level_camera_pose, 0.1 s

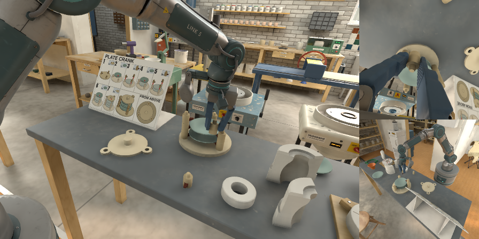R 122 322 589, -2 99 16, -97 -6 24, 26. Base. Camera 1316, 3 46 89, 100 -6 0
R530581397498599516403494524026 B500500500

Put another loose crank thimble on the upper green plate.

R534579399495597522401492509000
